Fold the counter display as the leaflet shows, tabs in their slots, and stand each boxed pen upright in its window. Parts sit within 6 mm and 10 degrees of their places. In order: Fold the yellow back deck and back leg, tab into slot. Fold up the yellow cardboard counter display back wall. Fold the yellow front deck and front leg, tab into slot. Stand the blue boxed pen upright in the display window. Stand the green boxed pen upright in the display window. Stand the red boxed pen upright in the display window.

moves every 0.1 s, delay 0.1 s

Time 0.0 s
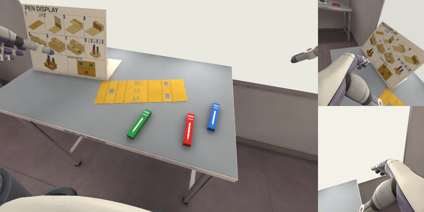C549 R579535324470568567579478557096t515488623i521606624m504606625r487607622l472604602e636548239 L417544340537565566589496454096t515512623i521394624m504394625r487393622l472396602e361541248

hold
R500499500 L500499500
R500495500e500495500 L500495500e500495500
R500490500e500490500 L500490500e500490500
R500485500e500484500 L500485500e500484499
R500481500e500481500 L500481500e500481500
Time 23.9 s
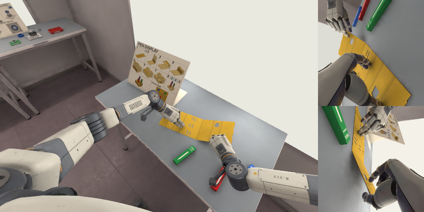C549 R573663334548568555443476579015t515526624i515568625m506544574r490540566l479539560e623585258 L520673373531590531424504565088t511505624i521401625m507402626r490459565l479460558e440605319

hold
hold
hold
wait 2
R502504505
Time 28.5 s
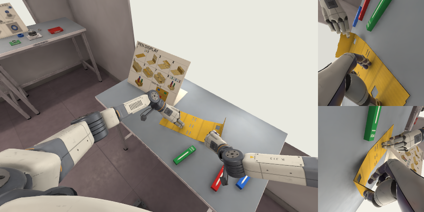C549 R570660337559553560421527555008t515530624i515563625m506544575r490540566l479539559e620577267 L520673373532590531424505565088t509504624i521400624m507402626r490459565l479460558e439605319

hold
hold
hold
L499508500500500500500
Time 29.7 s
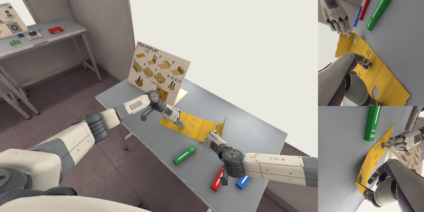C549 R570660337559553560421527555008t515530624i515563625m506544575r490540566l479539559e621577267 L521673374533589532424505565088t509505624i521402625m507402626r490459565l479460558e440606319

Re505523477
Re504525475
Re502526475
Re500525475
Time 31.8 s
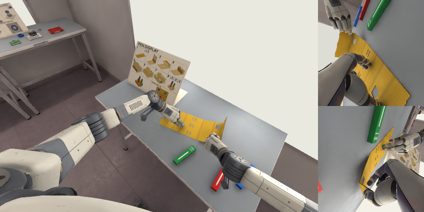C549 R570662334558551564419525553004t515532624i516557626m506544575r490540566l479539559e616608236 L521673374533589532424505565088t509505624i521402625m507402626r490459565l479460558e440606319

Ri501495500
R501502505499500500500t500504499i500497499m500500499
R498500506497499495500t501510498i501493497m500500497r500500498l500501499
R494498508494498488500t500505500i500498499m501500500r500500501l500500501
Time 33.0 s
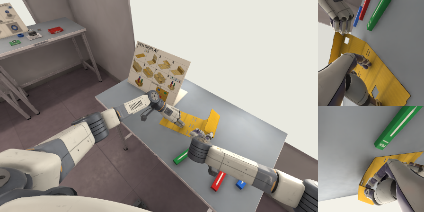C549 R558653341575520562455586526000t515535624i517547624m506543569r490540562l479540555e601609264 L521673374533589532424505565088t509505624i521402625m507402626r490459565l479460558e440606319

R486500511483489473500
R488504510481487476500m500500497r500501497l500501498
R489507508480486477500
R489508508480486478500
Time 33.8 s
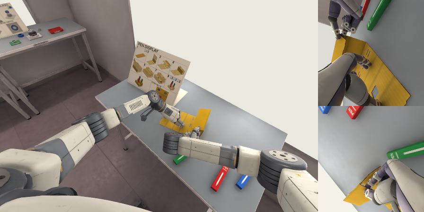C549 R546654346556510582523594473000t515535624i519547624m506544564r490542556l478541551e581603283 L521673374533589532424505565088t509505624i521402625m507402626r490459565l479460558e440606319

R494510508476483485500
R496511508475482488500
R497512508473481489500
R498513508473482489500
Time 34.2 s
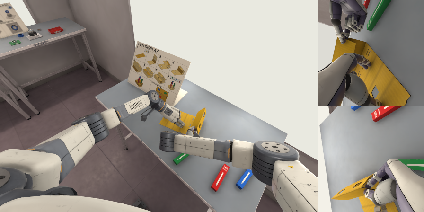C549 R542657348539527588550574455000t515534624i519545624m506545563r490542556l478542551e577600288 L521673374533589532424505565088t509505624i521402625m507402626r490459565l479460558e440606319

R501513507474483487500t503514496i500494497r500501500
R504513505475485484500
R506512504477487480500
R505510504478489478500
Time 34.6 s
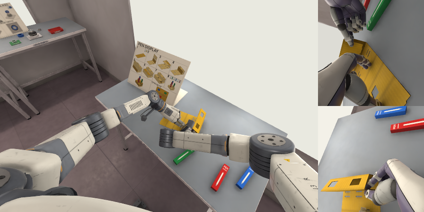C549 R542662349527551582574544448000t514534624i518545624m506545563r490543556l478542551e574595291 L521673374533589532424505565088t509505624i521402625m507402626r490459565l479460558e440606319

R499508506483491478500e470504504
R494507508486493479500t505513496e466513498
R492507509490495482500e467517494
R493506508493497486500e473514493
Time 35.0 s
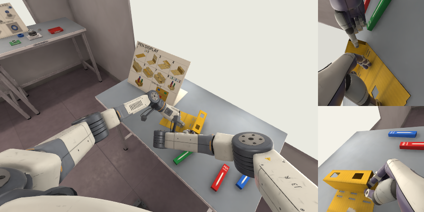C549 R541664349535559573587507452000t515535624i517547624m506545563r490543556l478542551e563597293 L521673374533589532424505565088t509505624i521402625m507402626r490459565l479460558e440606319

R497505506496498492500e484508495
hold
hold
hold
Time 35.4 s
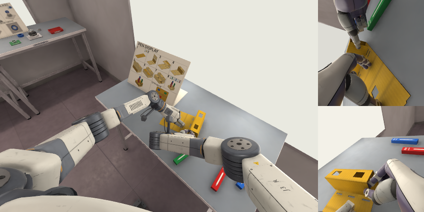C549 R539665350539558571589496454000t516535624i517547624m506545563r490543556l478542551e556601291 L521674374533589532424505565088t509505624i521401625m507402626r490459565l479460558e440606319

R503504503
R504505502e503505497
R504505502
hold
hold
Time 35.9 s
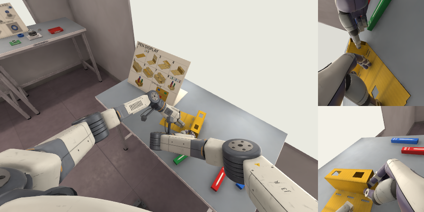C549 R540666350539558571589497454000t516535624i517547624m506545563r490543556l478542551e557602290 L521673374533589532424505565088t509505624i521402625m507402626r490459565l479460558e440606319

hold
R502504504
R503504503e502505497
Rt502513496
hold
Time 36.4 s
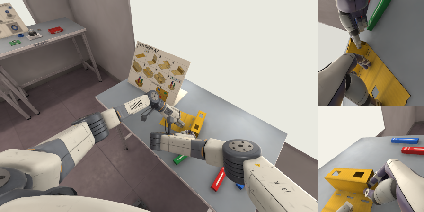C549 R540666350539558571589497454000t516535624i517547624m506545563r490543556l478542551e557602290 L521673374533589532424505565088t509505624i521402625m507402626r490459565l479460558e440606319

hold
R501503504
R501504504e499504497
Re499506496
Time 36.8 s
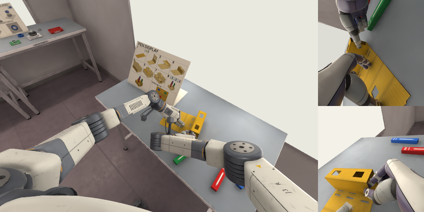C549 R540666350539558571589497454000t516536624i517548624m506545563r490543556l478542551e557603289 L521673374533589532424505565088t509505624i521402625m507402626r490459565l479460558e440606319

R502505504
R502506504e499506496
R501507504e498507494
R502508504e498508494
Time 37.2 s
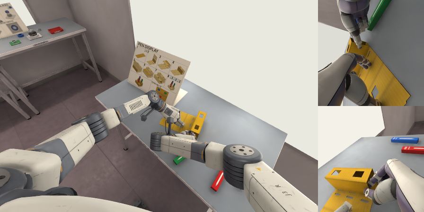C549 R540667350539558571589497454000t516536624i517548624m506545563r490543556l478542551e557605288 L521673374533589532424505565088t509505624i521402625m507402626r490459565l479460558e440606319

R502508504e498507495
hold
Rt499511496 L500518502
R502504504
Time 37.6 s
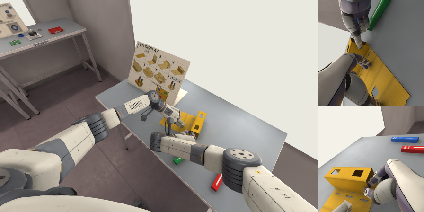C549 R540667350539558572589497454000t518537624i517548624m506545563r490543556l478542551e557607286 L521673374533589532424505565088t509505624i520402625m507402626r490459565l479460558e441606319

R502501504e501502498
R502500504e502503497
R502500504e502504497
hold
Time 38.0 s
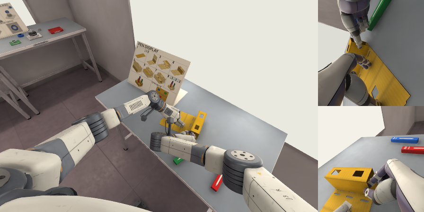C549 R540667350539558571589497454000t517536624i517549625m506545563r490543556l478542551e557608285 L521673374533589532424505565088t509505624i521402625m507402626r490459565l479460558e440606319

R502501504
hold
Rt499511497i502489496
hold
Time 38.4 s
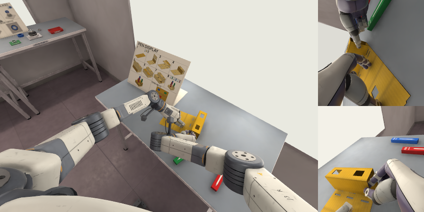C549 R540666350539558571589497454000t517537624i517549625m506545563r490543556l478542551e558608285 L521673374533589532424505565088t509505624i520402625m507402626r490459565l479460558e440606319

hold
R503504503
hold
hold
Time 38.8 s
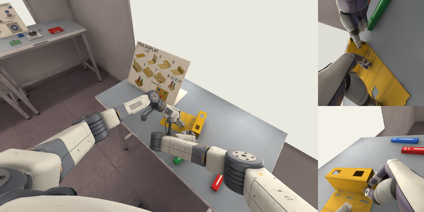C549 R541666349539558571589497454000t516536624i517548625m506545563r490543556l478542551e558608285 L521673374533589532424505565088t509505624i521402625m507402626r490459565l479460558e440606319

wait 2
R502504504
R502505504
hold
R501506504
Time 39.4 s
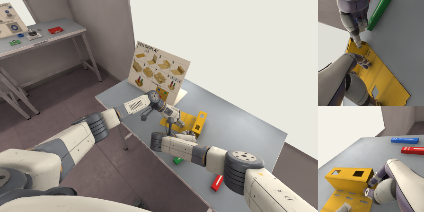C549 R541666349539558571589497454000t516536624i517548625m506545563r490543556l478542551e558608285 L521673374533589532424505565088t509505624i521402625m507402626r490459565l479460558e440606319

R501507504
R501508504
R502509504t497511496
hold
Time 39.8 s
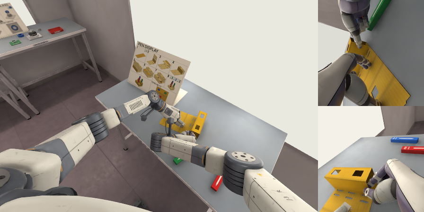C549 R541667349539558572589497454000t517537624i517548625m506545563r490543556l478542551e557609285 L521673374533589532424505565088t509505624i520402625m507402626r490459565l479460558e441606319

hold
R502505505
R502503504
R501502504
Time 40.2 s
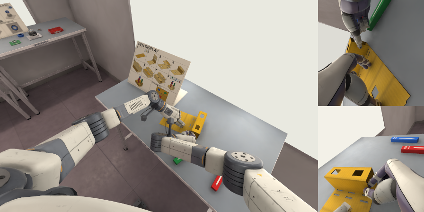C549 R541667350539558572589497454000t517537624i517548625m506545563r490543556l478542551e557609285 L521673374533589532424505565088t509505624i520402625m507402626r490459565l479460558e441606319

R501501504
hold
hold
hold
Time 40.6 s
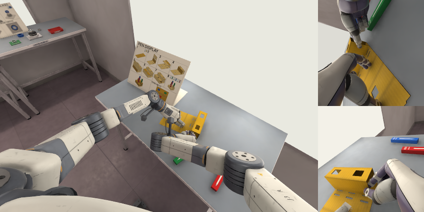C549 R541666349539558571589497454000t516536624i517548625m506545563r490543556l478542551e558608285 L521673374533589532424505565088t509505624i520402625m507402626r490459565l479460558e440606319

R500503505498500497500
R499503505497500495500
R499503505
R500504505
R501504504499500500500
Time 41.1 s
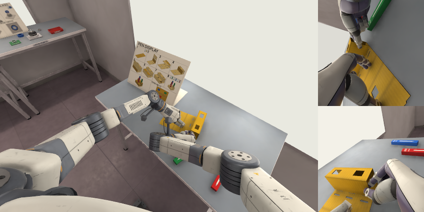C549 R540666350542558570589492454000t516536624i517548625m506545563r490543556l478542551e555608285 L521673374533589532424505565088t509505624i521402625m507402626r490459565l479460558e440606319

R502504504
R502504504
hold
hold
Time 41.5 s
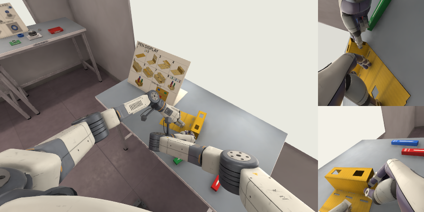C549 R540667350542558570589491454000t516536624i517548625m506545563r490543556l478542551e554608285 L521673374533589532424505565088t509505624i520402625m507402626r490459565l479460558e440606319

R501505504
R501507504
R501508504
R502509504
R502509504
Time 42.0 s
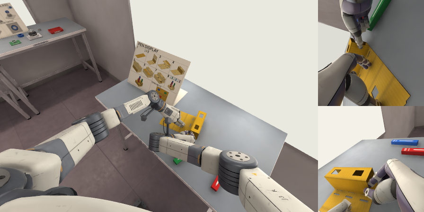C549 R540667350542558570588491454000t517537624i517548625m506545563r490543556l478542551e554608285 L521673374533589532424505565088t509505624i520402625m507402626r490459565l479460558e440606319

hold
hold
hold
R502505504t496510496
R502502504
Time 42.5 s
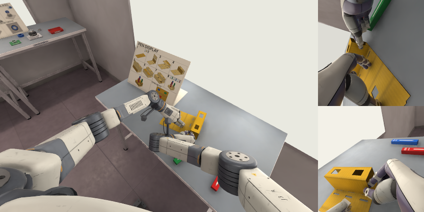C549 R540667350542557570588492454000t517537624i517548625m506545563r490543556l478542551e554609285 L521673374533589532424505565088t509505624i520402625m507402626r490459565l479460558e441606319

R502501504
R501499504
hold
hold
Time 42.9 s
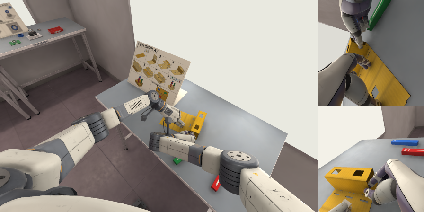C549 R540667350542558570589491454000t515536624i517548625m506545563r490543556l478542551e555608285 L521673374533589532424505565088t509505624i520402625m507402626r490459565l479460558e440606319

hold
R501502504t499506498i501494498
R501503504t501500500i500501500
Rt500498500i500502501
Rt500496500i500504501
Rt499489500i498513501m500499503r500499502l500499501
R500503503t499485500i497524500m500499506r500500504l501497503
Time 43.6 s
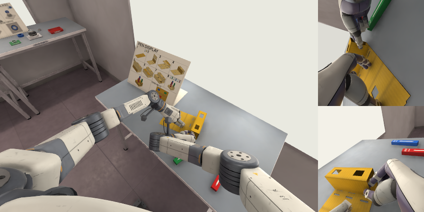C549 R540667350542558570589491454000t516533624i517550625m506545563r490543556l478542551e555608285 L521673374533589532424505565088t509505624i520402625m507402626r490459565l479460558e440606319

R499502499t499491501i497522500r500499504l501498505
R497501495t500499500i499509499r500497504
R496500491t500503500m500500502r500498504
R493499490m500500502r500499504l500501503e502500500
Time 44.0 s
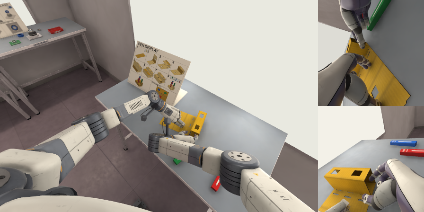C549 R539666348542558570589492454020t515523624i515571626m506544569r490541561l479539556e555608285 L521673374533589532424505565088t509505624i520402625m507402626r490459565l479460558e440606319

R488499491499499501500i500498500m500500502r500501503l500500504e497481516
R493499493m500500502r500500502l500500502e493462530
R502500497499501499500m500500502r500500502l500500501e493467524
R506501500499502499500m500500502l500500501e496484511
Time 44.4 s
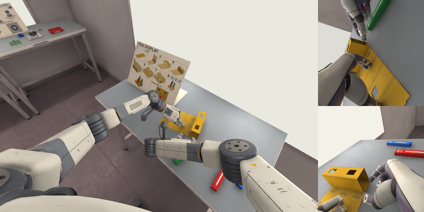C549 R535665343540558571589492456017t515525624i515569625m506544571r490541565l478539559e555602290 L521673374533589532424505565088t509505624i520402625m507402626r490459565l479460558e440606319

Rm500500502
Rm500500502
R501503504
R499495500
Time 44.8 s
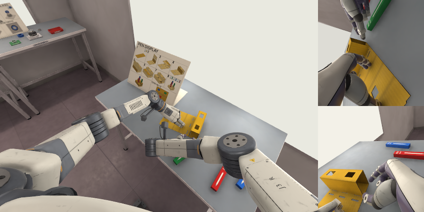C549 R536665342542558570588491454017t515525624i515569625m507544573r490541566l478539560e554598293 L521673374533589532424505565088t509505624i520402625m507402626r490459565l479460558e440606319

R496482492e503476514
R497475486500504508500e512465519
R498477484501510520500e529475511
R499485485501517530500e544497497
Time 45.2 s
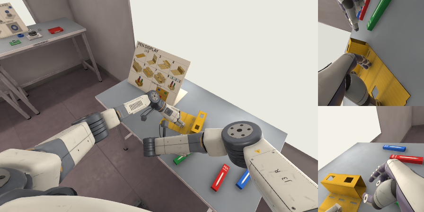C549 R535657337540561569588497452017t515525624i515569625m507544574r490541566l478539560e556590297 L521673374533589532424505565088t509505624i520401625m507402626r490459565l479460558e440606319

R500491489502522536500e546498494
R500495492503526537500e543494494
R499496493502529536500e541497491
R498496492501531534500
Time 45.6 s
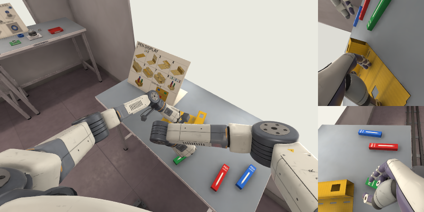C549 R533653331527574561560537429017t515525624i515569625m507544574r490541566l478539560e573588296 L521673374533589532424505565088t509505624i520402625m507402626r490459565l479460558e440606319

R498496493500533532500
R499496494499534530500 L500511501
R499496495498536529500 L500499501
R498495495497537527500 L504482500499499502500
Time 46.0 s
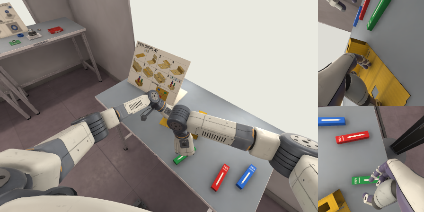C549 R531651326518584551504551414017t515525624i515569625m507544574r490541566l478539560e587591288 L521673373533589531424505565088t509505624i521401625m507402626r490459565l479460558e439606318

R498494494496538525500 L510465497500498501500
R497493492495539523500 L518454491500496501500t501501500i501500500m500499500r500500501l500500501e488484509
R498494492493539523500e517522467 L525457486500495501500t501501500
R499495495492539522500e514523465 L534468484500493502500
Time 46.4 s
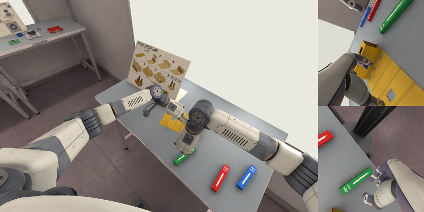C549 R530648322512592537444537426017t515525624i515569625m507544574r490541566l478539560e597599276 L525660370530590532421504562088t514505624i524402625m507402626r490460566l478460559e435602319

R501497497491539521500 L542483482500491502500l501501501
R502497498491539520500 L544493481500491502500
R503498497490539520500 L540497482501492501500
R503498497489539520500 L533497485501493501500
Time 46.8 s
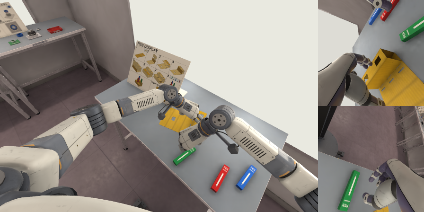C549 R529647319500598521406507466017t515525624i515569625m507544574r490541566l478539560e602607262 L541653363523591535415501552088t515505624i524402625m507401626r490460566l479461560e439600321

R505499498488538520500 L526498487501494501500
R506501499487538521500 L518499492
R507502500488538521500
R508503499488537522500 L502500500
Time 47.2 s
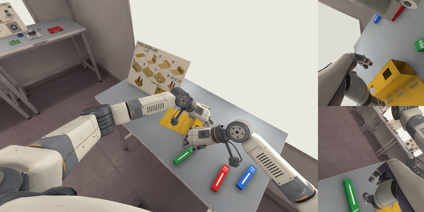C549 R530646319480598509405478520017t515525624i515569625m507544574r490541566l478539560e606613246 L550652359519590538411500546088t515505624i524402625m507401626r490460566l479461560e447600322

R509503498488538523500
R511504498488537523500
R512505498489536524500
R513506497491535525500
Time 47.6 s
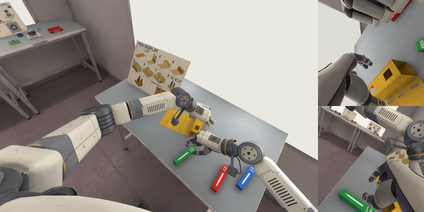C549 R534647318454588510439461568017t515525624i515569625m507544574r490541566l478539560e606618227 L551652359520590538411500546088t515505624i524402625m507401626r490460566l479461560e447600322

R513507496492535526500
R513507496493532525500 L499501500500499500500
R512507496495528523500
R510506496497523520500
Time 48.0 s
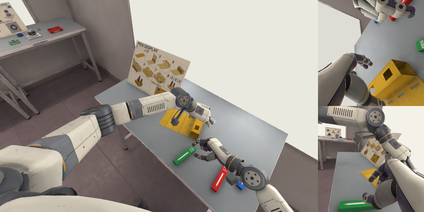C549 R538649317434570527492457590017t515525624i515569625m507544574r490541566l478539560e600622207 L550652359519590538411500546088t515505624i524402625m507401626r490460566l479461560e447600322

R508505497498519516500
R506503498499513511500
hold
hold
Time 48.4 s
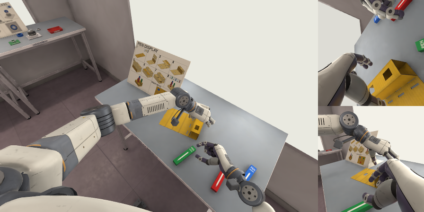C549 R541650317429557542521461589017t515525624i515569625m507544574r490541566l478539560e591625196 L550652359519590538411500546088t515505624i524402625m507401626r490460566l479461560e447600322

hold
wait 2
R499499499
R498498497
hold
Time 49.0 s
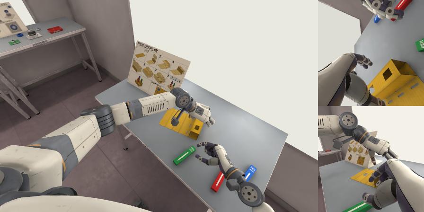C549 R541650316429557542521461589017t515525624i515569625m507544574r490541566l478539560e590625196 L550652359519590538411500546088t515505624i524402625m507401626r490460566l479461560e447600322

hold
hold
L501507500t500491500i500510500m500509500
L501514500499501500500t500488500i500512500m500511500
L501519500t500494500i500501500m500501500
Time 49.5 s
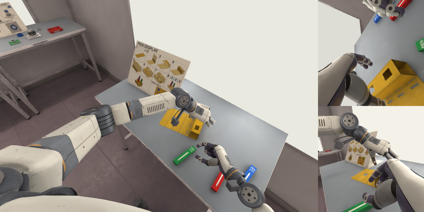C549 R541649316429557542521461589017t515525624i515569625m507544574r490541566l478539560e590625195 L550653359519590538411500546085t515503625i524404625m507403626r490460566l479461560e447600321

L500519500t500491500i499504500m500504499r500500499l500500499
L500516499t500498500i500502500m500504500r500501500
L500512500t500490500i499508500m500507499r500500499
L500507501t500501500i500501500m500502500r500500501
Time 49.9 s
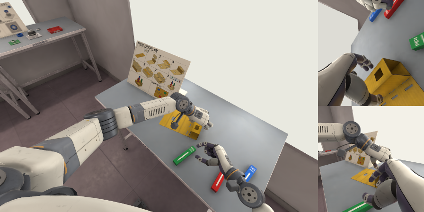C549 R541649316429557542521461589017t515525624i515569625m507544574r490541566l478539560e590625195 L551660359520591537411500547065t515492625i524412625m507411625r490460566l479461559e449603319

L500503500l500500501
hold
hold
hold
